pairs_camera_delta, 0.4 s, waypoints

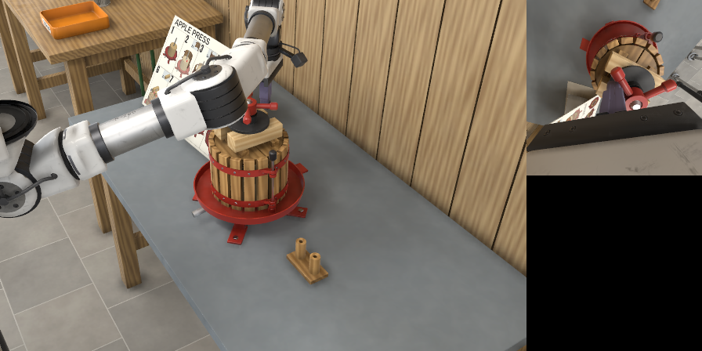R 5 -169 1448, -1 80 60, -32 56 -76, 0. Base. Camera 1048, 0 -79 -61

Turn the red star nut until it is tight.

position x=-34 y=+34 z=-46 rotation rx=+0.1 ry=+0.1 rz=-0.1 grip=+1 | base forward=+0 left=+0 turn_left=+0.0
